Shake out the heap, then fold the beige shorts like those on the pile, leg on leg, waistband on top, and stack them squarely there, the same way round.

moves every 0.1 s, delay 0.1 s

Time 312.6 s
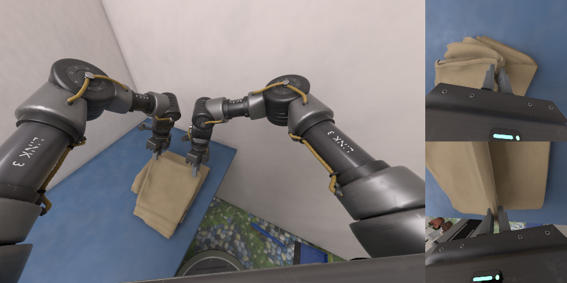C546 R483638333483593467541537583011e549549333 L435638356466593484535528589009e431538323

R507508513 L507508513503501501500
R507508513 L506508513503500501500
R506508513 L507508513503501501500
R506508512 L506508513503501501500
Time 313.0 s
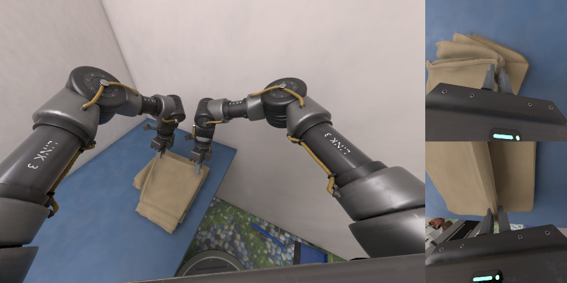C546 R486641338483593466541538583011e549551333 L437641361465593488536525590009e436542324

R506507511 L506507512503501501500e510513501
R506506510 L504507509503500501500e506513501
R504504507 L503505507e503512501
R503503505 L502503505e505505500
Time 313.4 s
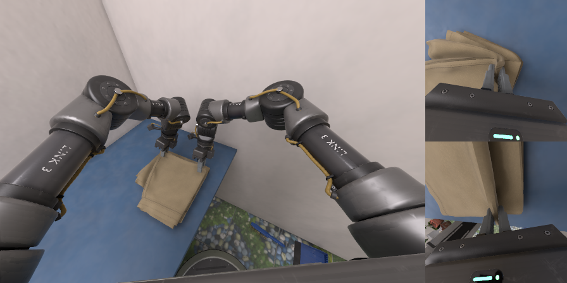C546 R488644342483593466540538583011e548552333 L439644365464593492536522591010e440547325

L501502502501501500500e503503500
hold
hold
hold
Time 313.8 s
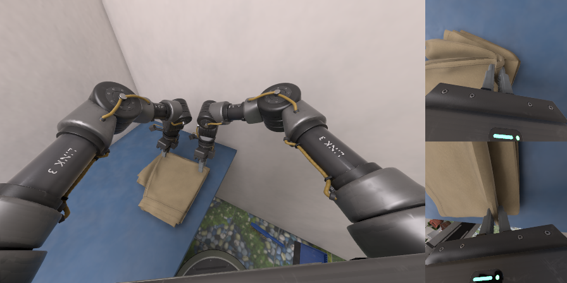C546 R489647343483593466541538583011e547554333 L440647366463593493536522591010e441550325

hold
hold
R500500501 L501500501
R501500501
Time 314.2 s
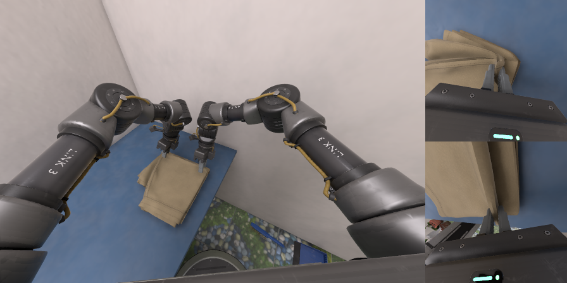C546 R489647343483593466541538583011e547554333 L440647366463593493537522591010e441550325

R501501502500500501500 L502501503
R502501503 L503501504501500500500
R503501504499500501500 L504501506
R504501505 L504500506502501500500
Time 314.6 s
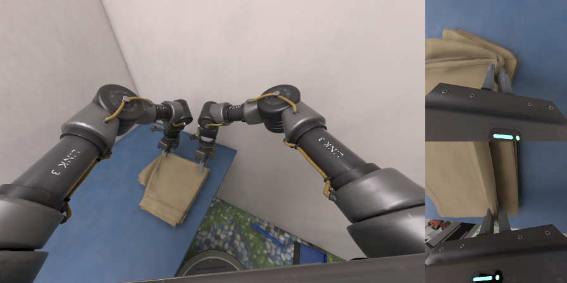C546 R489647344483592466540538583011e548555333 L441647367463593493536521591010e442551325

R504502505499500500500 L505500507
R504502505499500500500 L505500507502501499500
R503501504 L505501506
R503501504499500500500 L504501505
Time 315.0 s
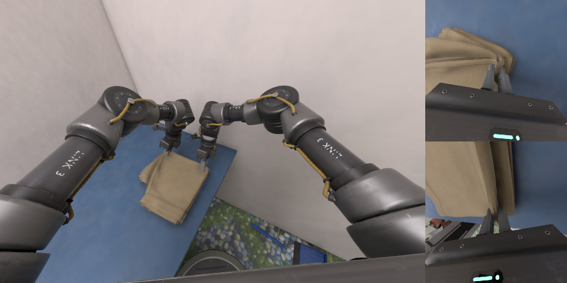C546 R491648346482592464540540582011e547555333 L442647370464593495538519591010e445552325

R502501503 L503501504501500500500
hold
R501500502500500500500 L501500502
hold
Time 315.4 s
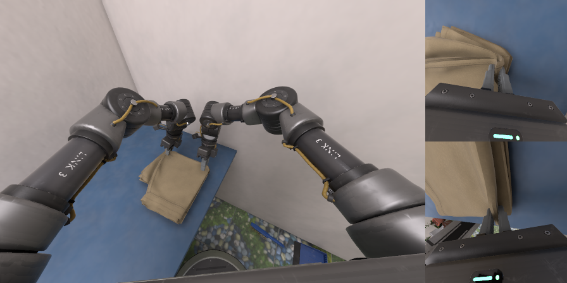C546 R491648347482591464540541582011e547556333 L443647371464593496538519591010e446553325

hold
hold
R500501500500500500525 L500501500500500500526
hold
hold
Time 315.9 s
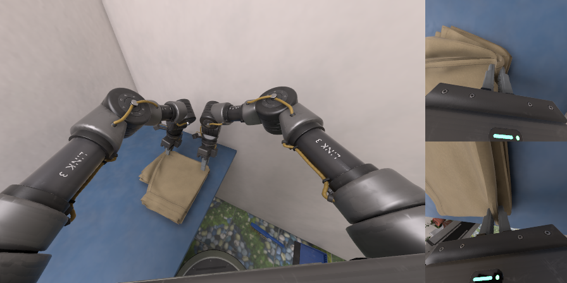C546 R491648347482591463540541582017e547556333 L443647371464593496537519591015e446553325

hold
hold
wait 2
R500499500 L500500501
R501499501 L501500502501500499500
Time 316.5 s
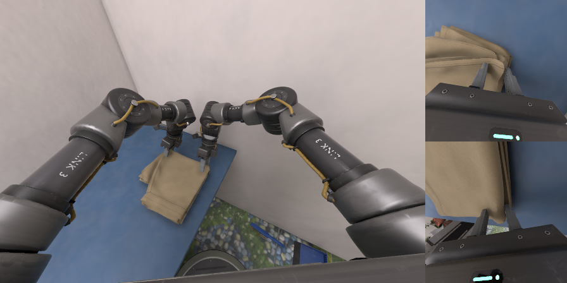C546 R491648347482591463540541582036e547556333 L443648371464593496538519591036e446553325

R501499502 L502499503
R502499504 L502498504502501499500
R502499504 L502497505502501499500
R504498505 L502495504502501498500
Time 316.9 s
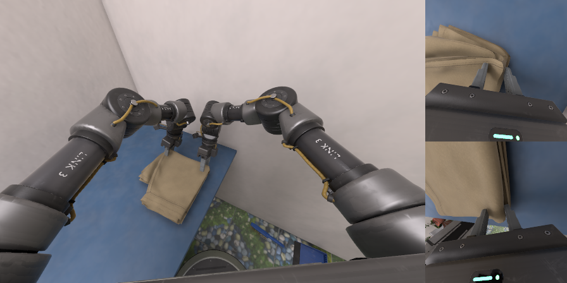C546 R492648348482591463540541582036e547556333 L444647372465594497538517591036e446553324

R504494507501500499500 L502492503502501498500
R504489508503500499500 L501487502502501497500
R503483508504500498500 L501483501502501497500
R504478507504500498500 L501479500502501497500
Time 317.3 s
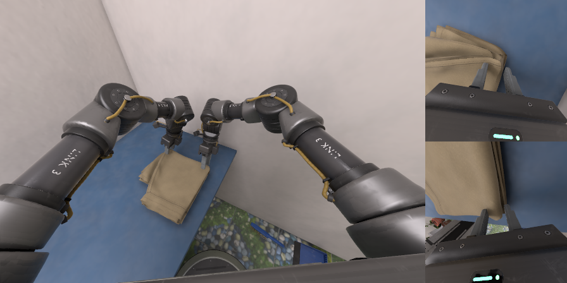C546 R493646350483592465540539583036e546554333 L444645373467594500540514591036e443549324

R503474506503500498500 L501476500502501497500
R503474504503500498500 L501476499501501497500
R502475502504500498500 L500476498501500497500
R500476499505500498500 L500477496501500496500
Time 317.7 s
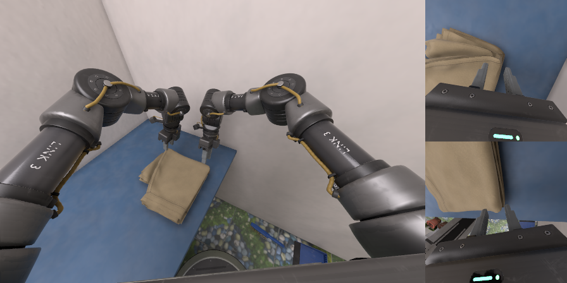C546 R494637353485594469541534584036e548547333 L445636374471596503541510590036e437541324

R499476496506500497500 L498476494501500496500
R498474494506500497500 L497476491501501496500
R497474491505500497500e503475496 L496475488501501496500
R497473489505500497500 L494475486501501496500
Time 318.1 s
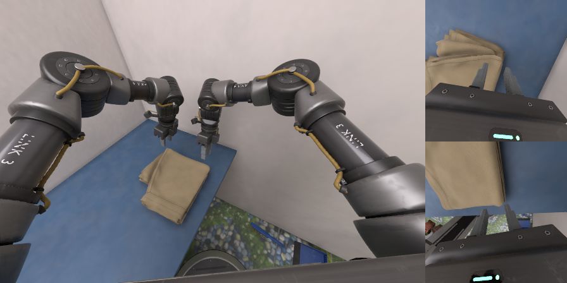C546 R494628352488596476542526587036e550539332 L444627372476597505542506590036e430533322

R496473487505500497500 L493474485501501496500e473475489
R495473486505500498500 L492474484501501496500e474475488
R495475485504500498500 L493477484501500496500
R495479486504500498500 L494480485501500497500
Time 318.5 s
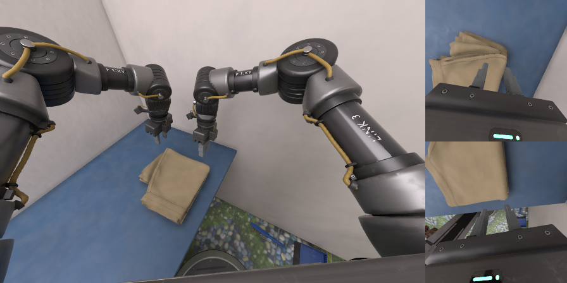C546 R493617347492598483543519588036e551529331 L442617366481598507544502590036e420524318

R496484489503500498500 L495485489500500498500
R497489493 L497489493500500498500
R499494496 L498495496
R500498498500500500500
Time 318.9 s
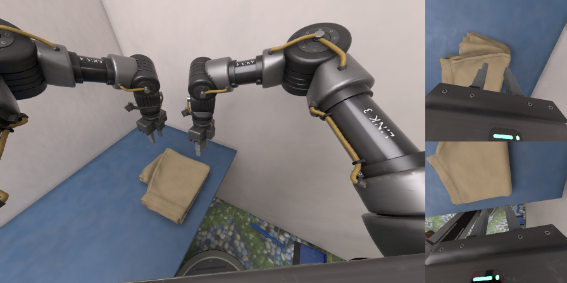C546 R491611343494599488543514589036e551524329 L440611362484598508544500590036e413519315

L500500500
hold
R500500500
R500499499500500500540 L499499498500500500540
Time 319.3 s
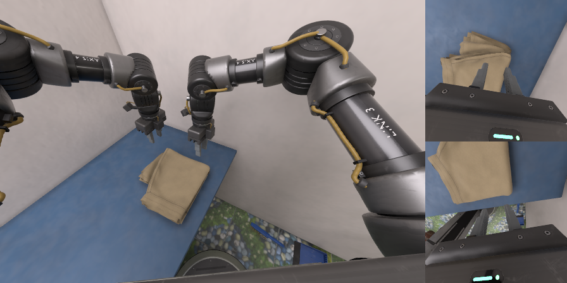C546 R491610342494599488544514589036e551524329 L440610361485599508544500590036e412518314

R500498496500500500540 L499497495500500500540
R500495492501500499540 L497495489499500499540
R500492488502500499540 L496492482499500498540
R499489483502500499540 L493489475499500497540
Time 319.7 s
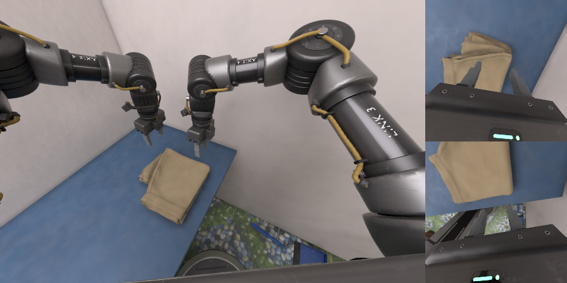C546 R491609341494599488544513589050e551523329 L439609359485599507544500590069e410518313

R499486479503500499540 L491486470498500497528
R498485476503500498534 L491484467498500496500
R499485475503500498500 L491484466497500496500
R499485476503500498500e498485490 L491484466498500496500
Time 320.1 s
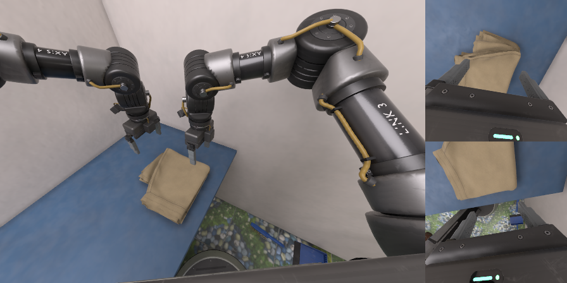C546 R491605334496600492544509589098e552519327 L436605349489599505544500590110e400514308

R499484476503500499500e498479486 L491485466498500496500e476490475
R499484476503500498500e496477485 L491485466498500496500e479483472
R500483475503500498500e496479488 L491483465497500496500e480480472
R500486476e496485491 L492485467497500497500
